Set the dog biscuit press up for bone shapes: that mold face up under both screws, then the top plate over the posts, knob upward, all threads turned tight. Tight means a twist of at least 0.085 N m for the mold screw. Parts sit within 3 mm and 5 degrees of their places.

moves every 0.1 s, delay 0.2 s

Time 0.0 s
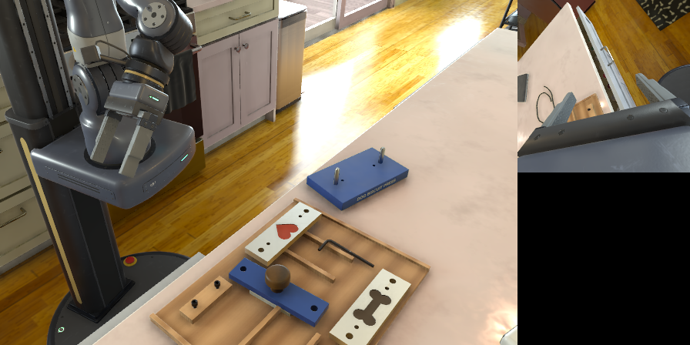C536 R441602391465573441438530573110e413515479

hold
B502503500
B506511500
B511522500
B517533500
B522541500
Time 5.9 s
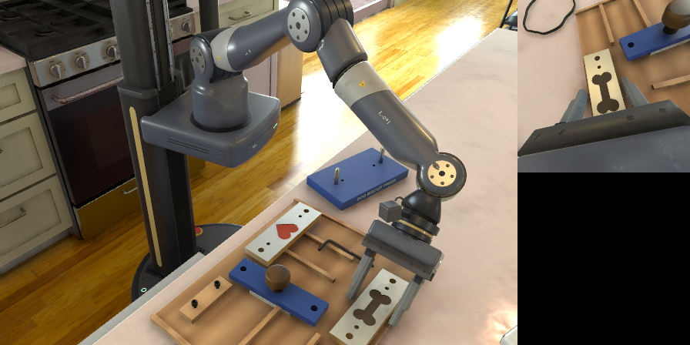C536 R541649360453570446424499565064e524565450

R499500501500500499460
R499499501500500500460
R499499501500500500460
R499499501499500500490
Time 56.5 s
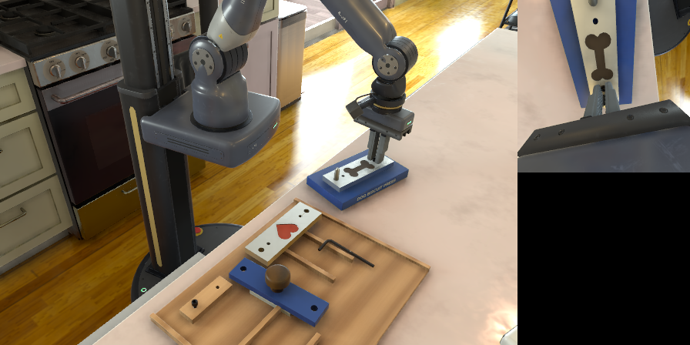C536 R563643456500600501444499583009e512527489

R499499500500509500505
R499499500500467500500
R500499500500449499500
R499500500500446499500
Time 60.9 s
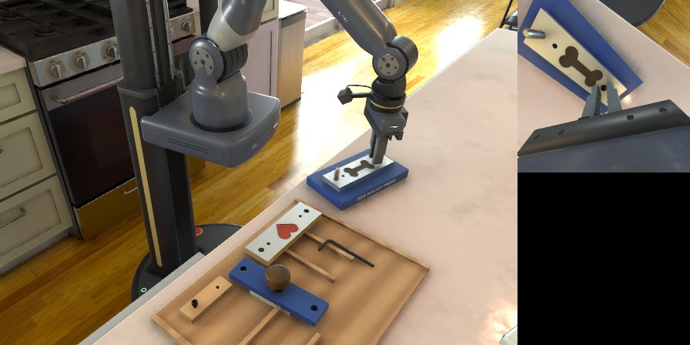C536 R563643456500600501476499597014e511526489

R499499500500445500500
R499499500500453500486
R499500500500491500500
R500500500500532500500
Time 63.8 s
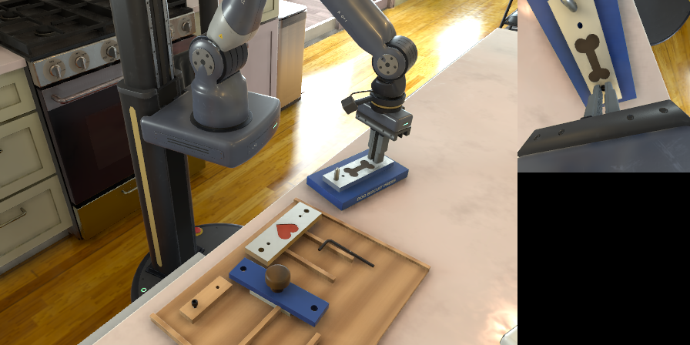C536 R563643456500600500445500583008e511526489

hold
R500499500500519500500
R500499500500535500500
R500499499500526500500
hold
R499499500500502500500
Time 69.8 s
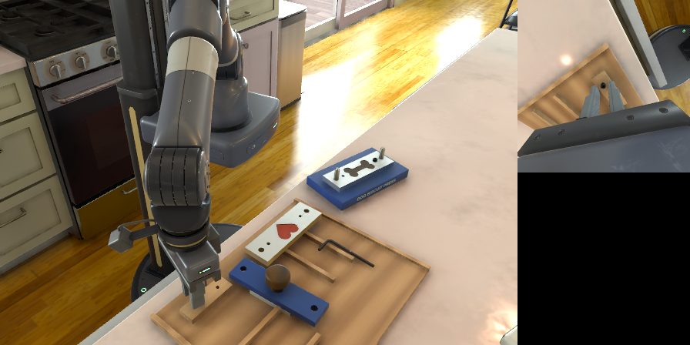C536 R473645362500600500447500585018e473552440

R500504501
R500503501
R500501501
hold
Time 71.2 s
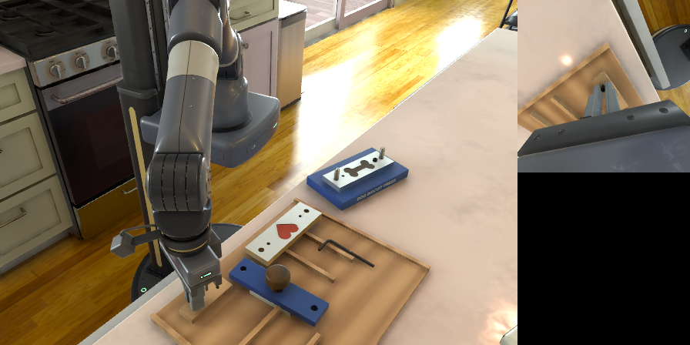C536 R473644362500600500447500585009e473552440

R508463510500499500500
R516464520
R526476531
R533491539
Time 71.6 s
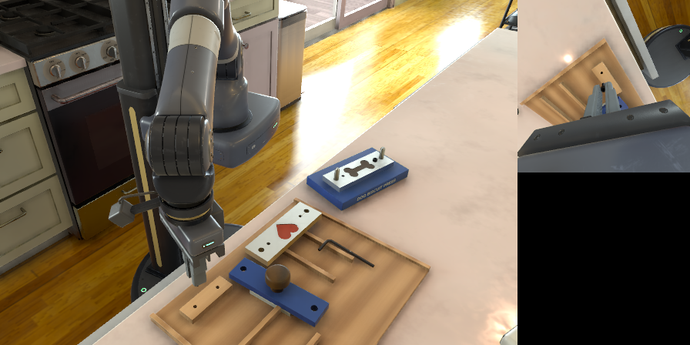C536 R476630366500600499446501584009e475544447

R536498542501499500500
R535499542
R536500542500499500500
R536500542
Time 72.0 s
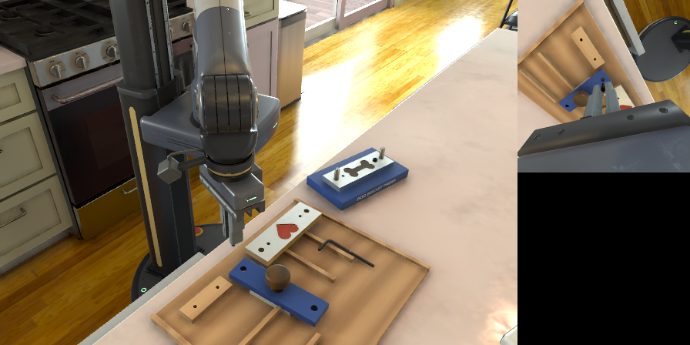C536 R491628383500600500446500584009e481533460

R535499541
R536499542501499500500
R535499542
R535500542500499499500
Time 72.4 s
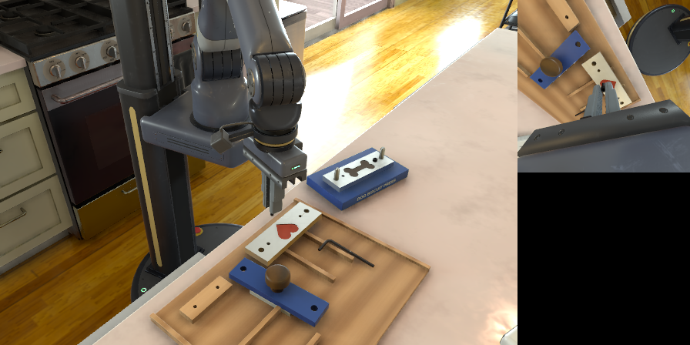C536 R508628401500600499445500583009e487526472

R535500541500499499500
R535500541
R535499541501499500500
R536499542
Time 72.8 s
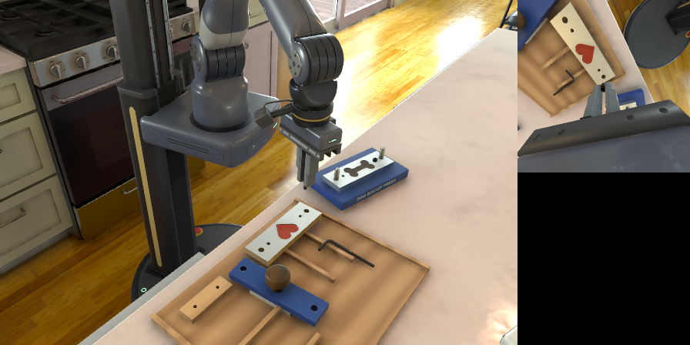C536 R523628419500600499444501583009e491522482

R534500540
R532502537500499499500
R525510528
R516518519
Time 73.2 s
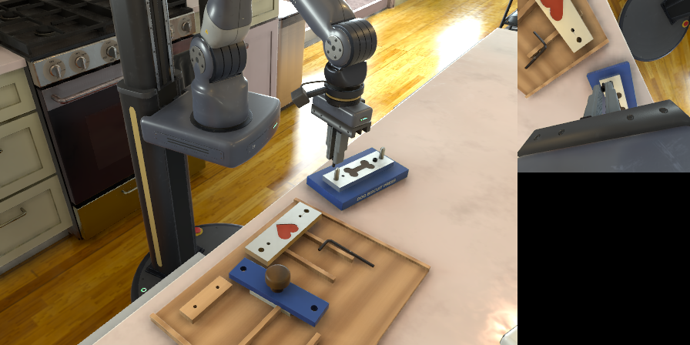C536 R539628437500600499443501582009e494520490

R508518509
R502513502
R499507500
hold
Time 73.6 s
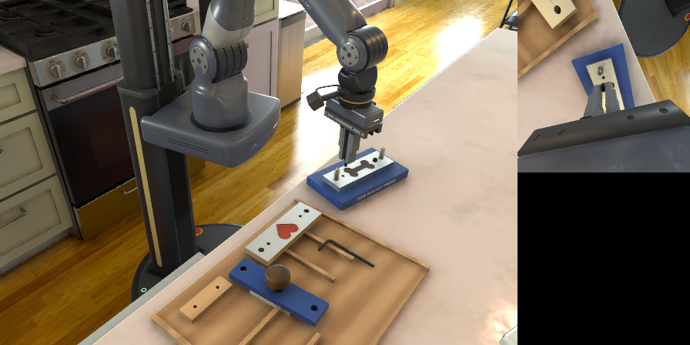C536 R544635442500600500442501582009e498522489

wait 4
R499500499
hold
hold
hold
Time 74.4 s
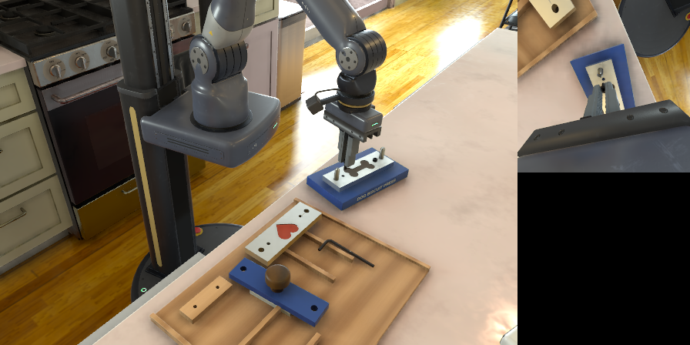C536 R543636442501600500442501582009e499522488

R499501500
R499503500
R499505500
R499505500
R499505500500500501500
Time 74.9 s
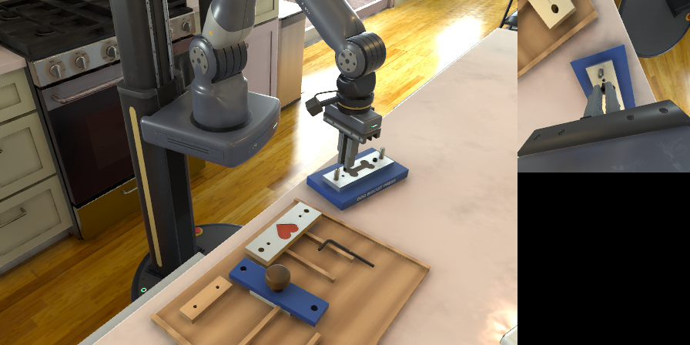C536 R543637442500600500442501582009e499522488

R499505500
R500505500
R499505500
R499506500
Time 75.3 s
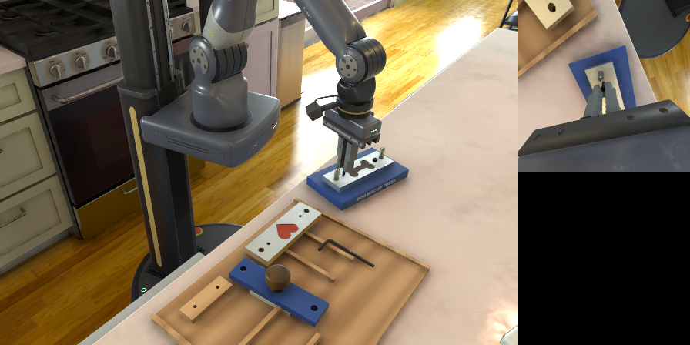C536 R543640442500600500442500582009e500523486

R499506500
R499505500
R499505500
R499505500
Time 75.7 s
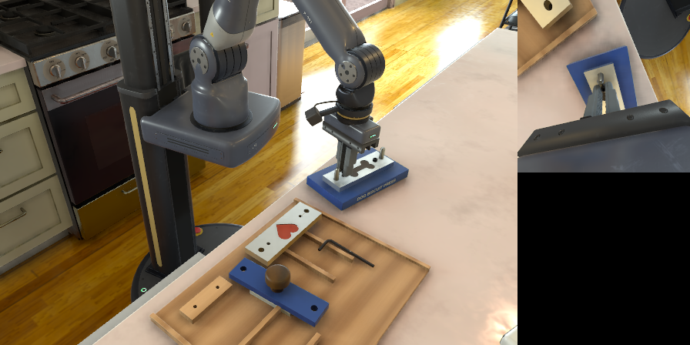C536 R543642442500600500442500582009e502524485

R500505500
R500500500
hold
hold
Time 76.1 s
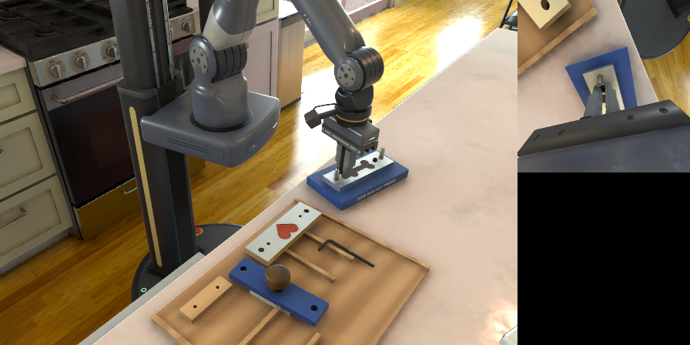C536 R543643442499600500442500582009e502524485

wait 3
R500500500501517499500
R500500500501534499500
R500500500500541500500
R500499500500535500510
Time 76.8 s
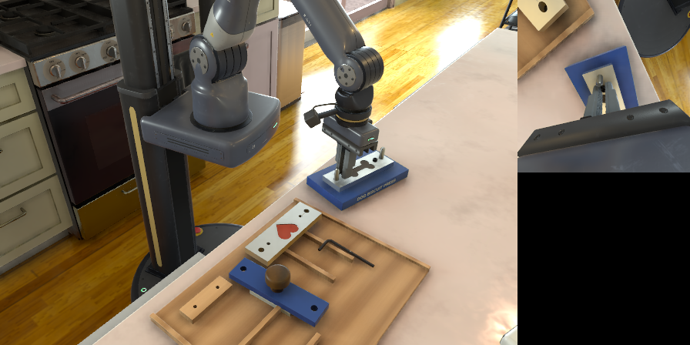C536 R543643442500600500457500590009e502524484

R501499500500501500505
R500499500500464500500
R499499500500448499500
R499499500500445499500
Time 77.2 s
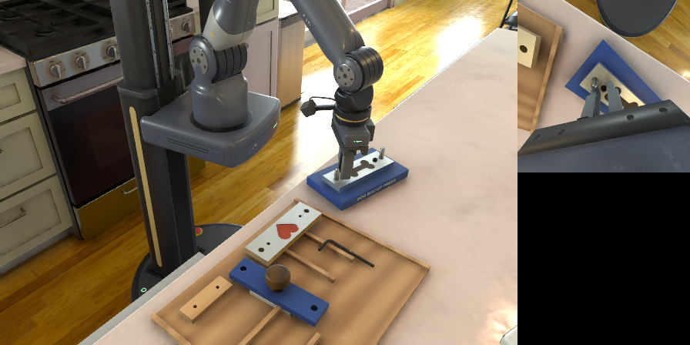C536 R543643442500600500477500597014e502524485

R500500500500445500500
R500500500500452500494
R499500500500491500500
R500499499499532500497
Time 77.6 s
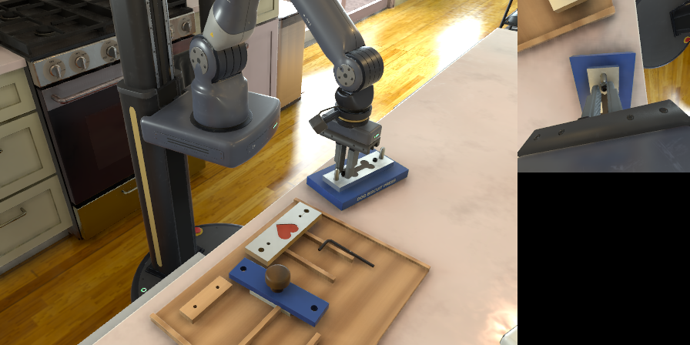C536 R543643442500600501413499550011e502524484

R500499499499551500500
R500499499500555500500
R500499499500557500500
R500499499500548500504
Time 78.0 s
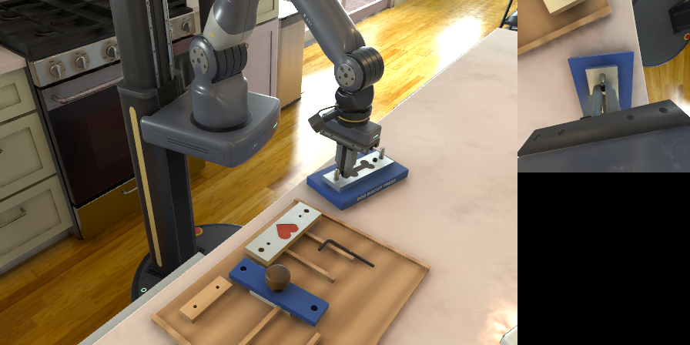C536 R543643442500600500443500582009e502524485

R500499499500509500500
R500499500500468500500
R499500501500449500500
R499500500500445499500
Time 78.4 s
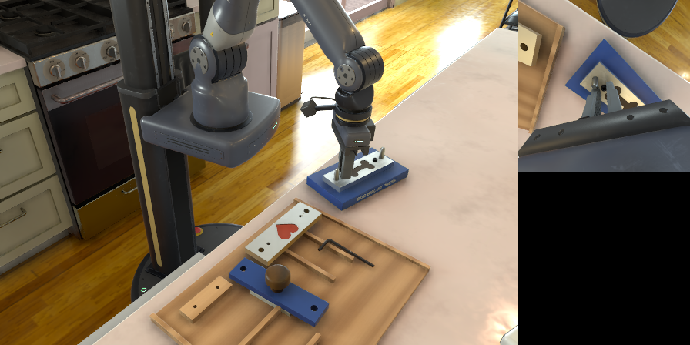C536 R543643442500600500477500597013e502524484

R499500500500446499500
R499500500499453499495
R499500500500491500500
R501499499500532500500
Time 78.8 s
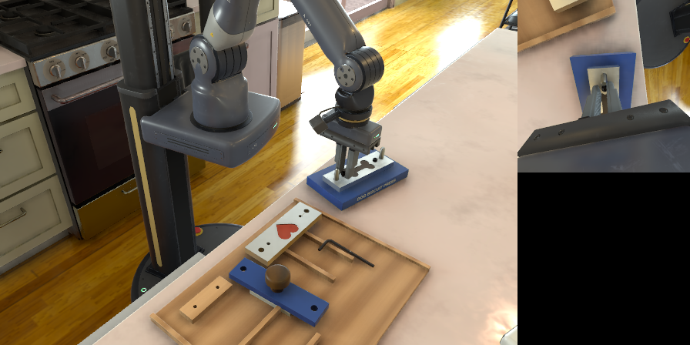C536 R543643442500600501413500550013e502524485

R501499499500551500497
R501499500500556500500
R501499499500557501500
R501499499500549501505
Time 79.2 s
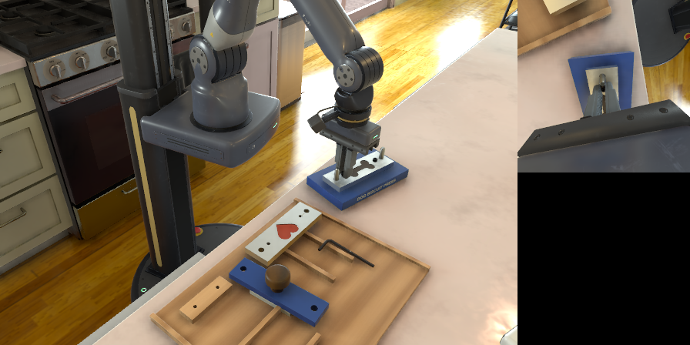C536 R543643442500600501443500582009e502524484

R501499499499509500500
R500500500500468499500
R499500501500449499500
R499500500500447499500
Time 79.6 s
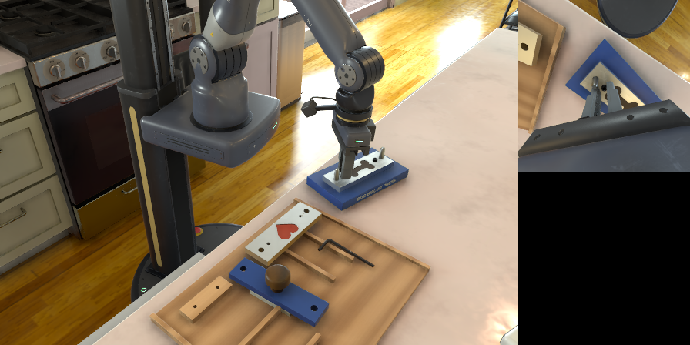C536 R543643442500600500475500597014e502524484

R499499500500445499500
R499499500500452500494
R499500500499491500500
R500500500500533500500
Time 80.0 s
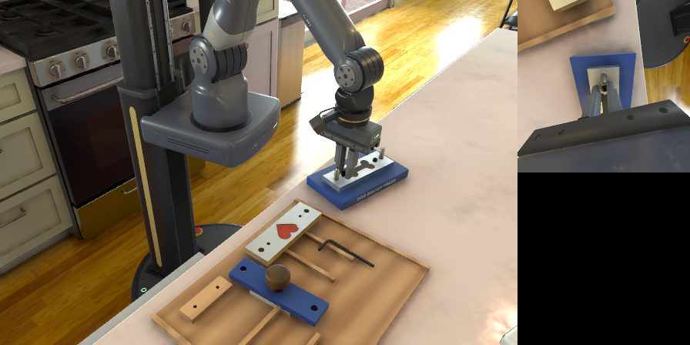C536 R543643442500600501413500550014e502524484

R501500500500552500497
R501500500500556500500
R501500500500556500500
R501500500500549500505
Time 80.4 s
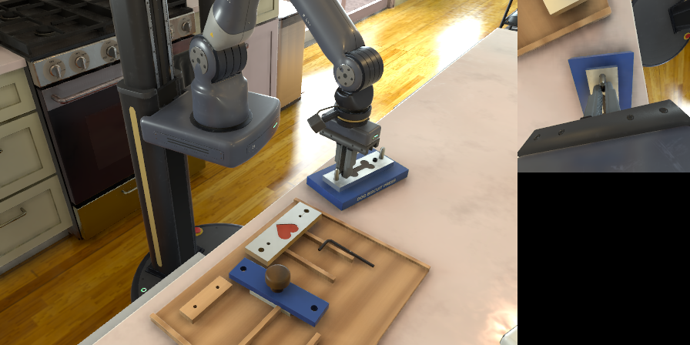C536 R543643442500600500443500582009e502524485

R501500499500510500500
R500500500500468500500
R499499500500450499500
R499499500500447499500
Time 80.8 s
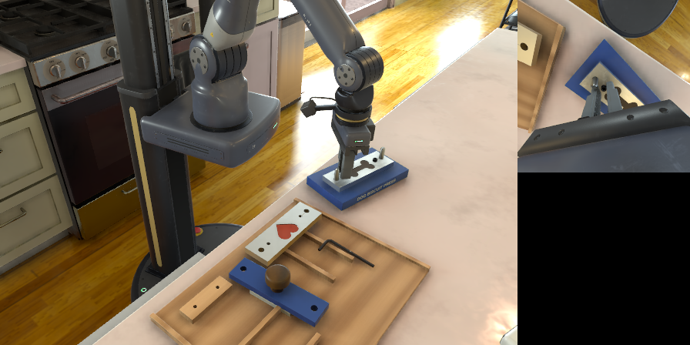C536 R543643442500600500475500597014e502524484

R499500500500445499500
R500500500500452500494
R500500500500492500500
R500499500499532500500
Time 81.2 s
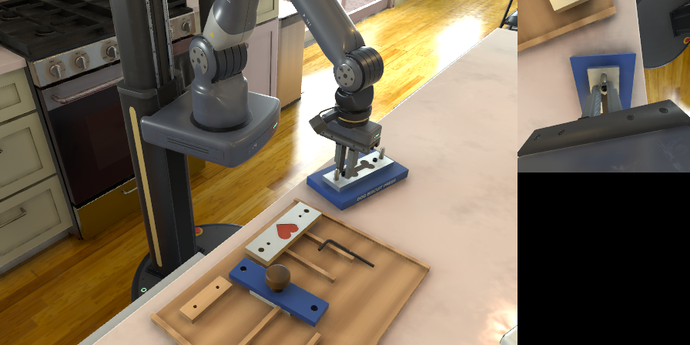C536 R543643442501600501413500550014e502524484

R501499500499552500500
R501499500500556500500
R501499500500556500497
R501499499500548500505
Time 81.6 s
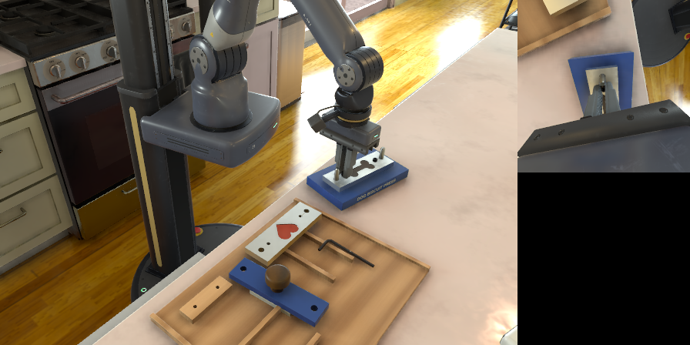C536 R543643442500600500444500583009e502524485

R501499499500509499500
R501499499500469499500
R499500501500450500500
R499500501500446500500
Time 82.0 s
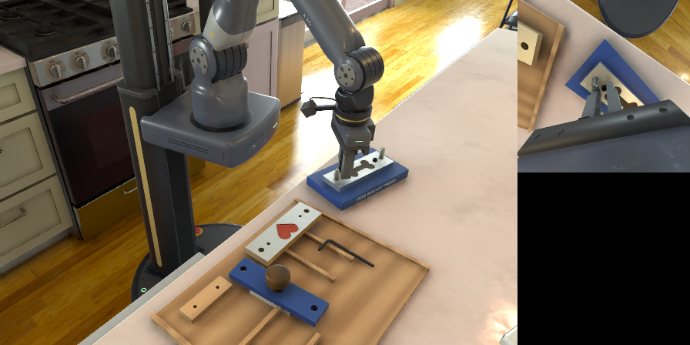C536 R543643442501600500475500597014e502524484

R499500500500445499500
R500500500500453499494
R499500500500491500500
R499499500500533500500
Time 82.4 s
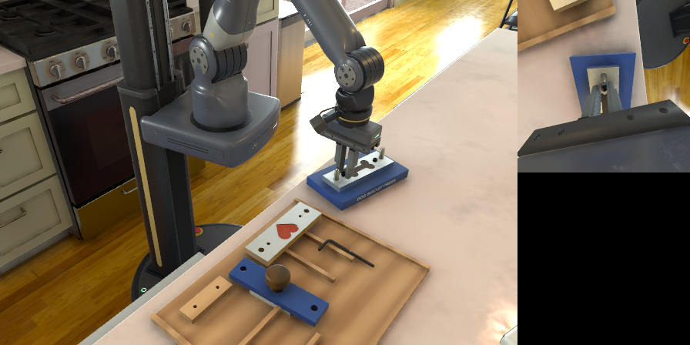C536 R543643442500600501413500550014e502524484

R501499499500552500497
R501499499500556500500
R501499499500555501500
R501499499500548501505
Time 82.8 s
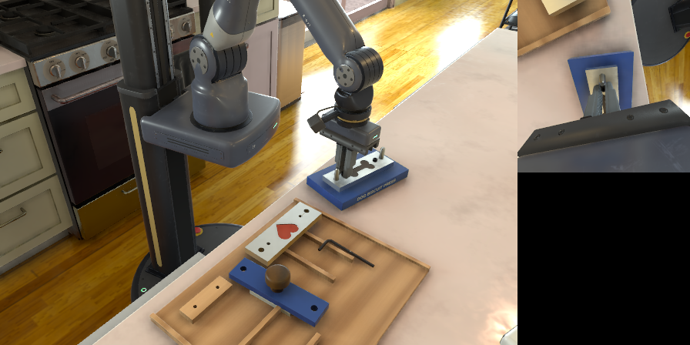C536 R543643442500600501444499583009e502524484

R501499499499510500500
R499500500499468499500
R499500501500449499500
R499499501500446499500
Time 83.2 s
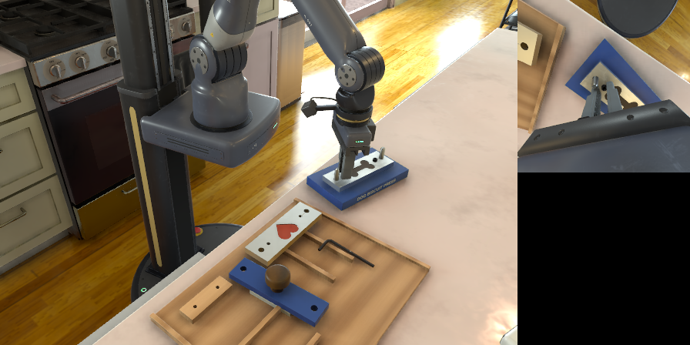C536 R543643441500600500476500597014e502524485

R500499500500446500500
R499500500500452500494
R499500500500492500500
R500499499500533500500
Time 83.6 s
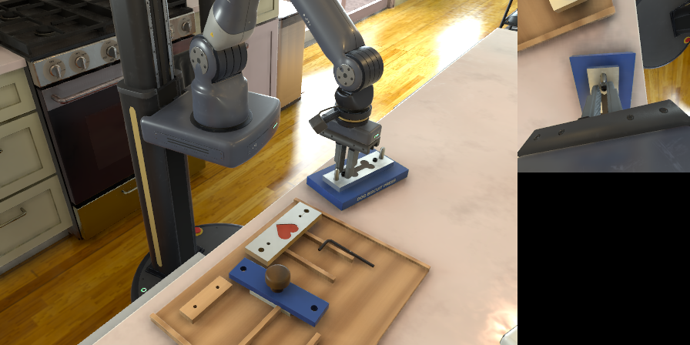C536 R543643442500600500413500550013e502524484

R500499499500551500500
R500499499500554500497
R500499499500556500500
R500499499500552501500
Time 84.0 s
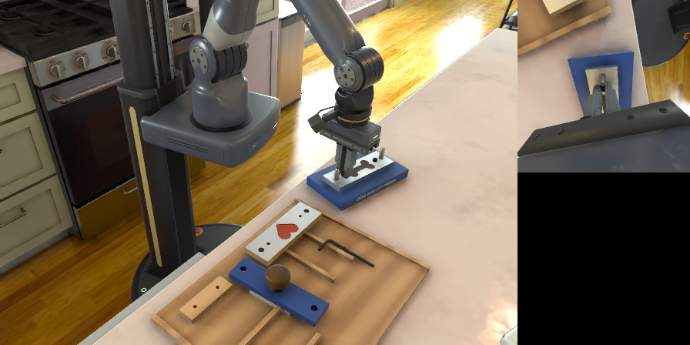C536 R543643442500600501443500582009e502524484

R500499499500533500500
R500499499499512500500
hold
R500499499500500500500
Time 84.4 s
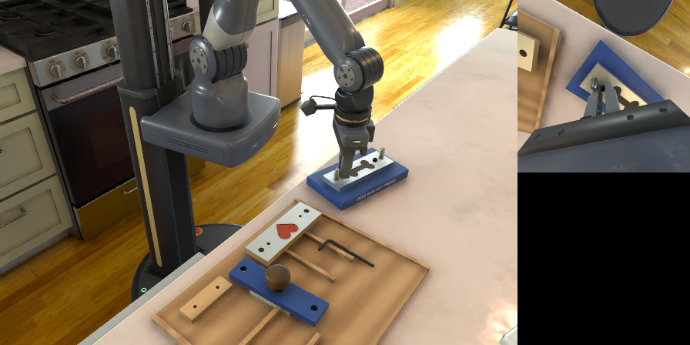C536 R543643442501600501500499600009e502524485

hold
R500499499500496500505
R500499499499477499500
R500499500500457499500
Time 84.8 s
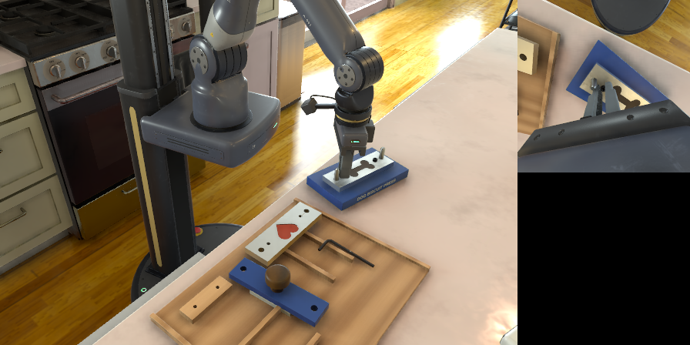C536 R543643442500600501500499600009e502524484

R499500501500448500500
R499500500499445500500
R499500500500445499500
R500499500500453499494
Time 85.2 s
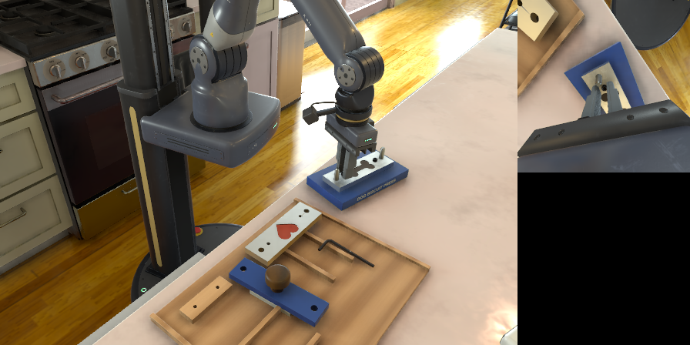C536 R543643442500600500440500580014e502524485

R500499500500492500500
R500499500500532500500
R500499500500552500497
R500499500500555500500
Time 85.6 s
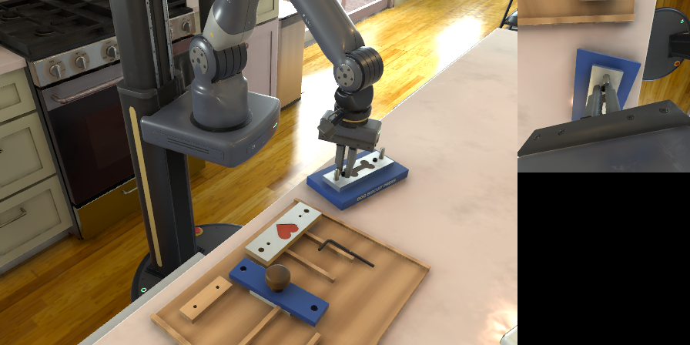C536 R543643442500600501416500554009e502524484

R501499500500556500500
R501499499500547501505
R501499499500509500500
R500499500500467499500
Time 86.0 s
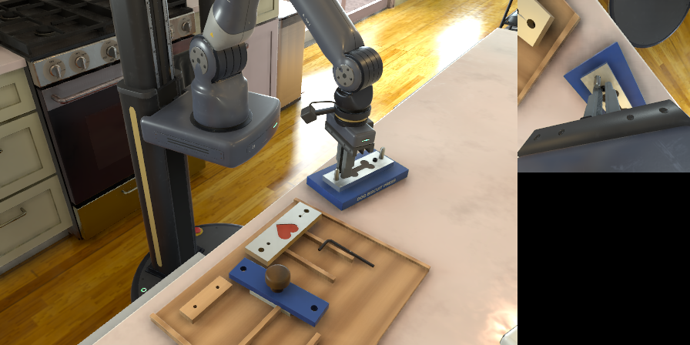C536 R543643442500600500482500598009e502524485

R499500501500449499500
R499500500500444500500
R499500500499446500500
R499500500500453499494
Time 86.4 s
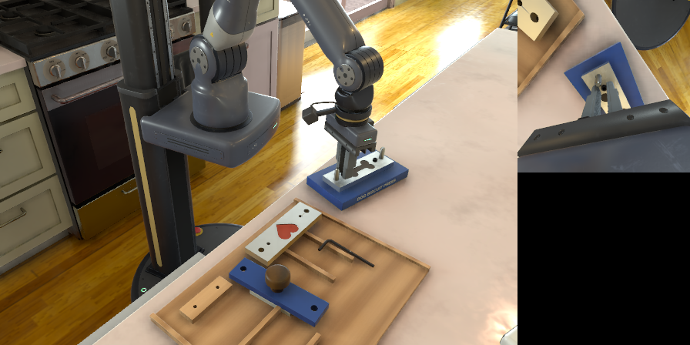C536 R543643442501600501440500580014e502524484

R499499500500491500500
R500499500500532500500
R500499500500551500500
R500499499500555500500
